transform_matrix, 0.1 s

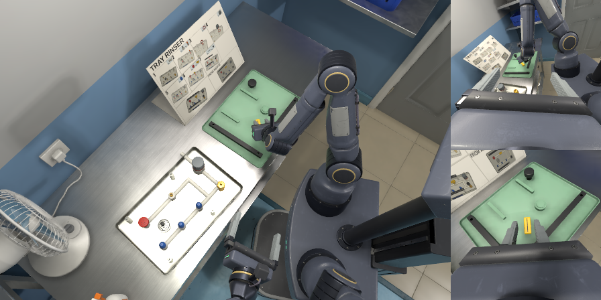R 348 -364 88, 28 -67 -69, -92 -38 0, 34. L 321 98 376, -9 -94 -34, -92 21 -34, 110. Camera 390 261 1217, 6 -39 -92, -98 -20 2
right matrix: 0.259 -0.925 0.278 0.348 -0.635 -0.380 -0.673 -0.364 0.728 -0.003 -0.685 0.088; gripper: 0.034
left matrix: -0.389 -0.917 -0.090 0.321 -0.277 0.210 -0.938 0.098 0.879 -0.340 -0.335 0.376; gripper: 0.110

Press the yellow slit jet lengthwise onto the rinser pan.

right matrix: 0.257 -0.928 0.271 0.347 -0.630 -0.374 -0.681 -0.365 0.733 0.004 -0.680 0.083
left matrix: -0.390 -0.916 -0.090 0.321 -0.277 0.210 -0.937 0.098 0.878 -0.340 -0.336 0.376
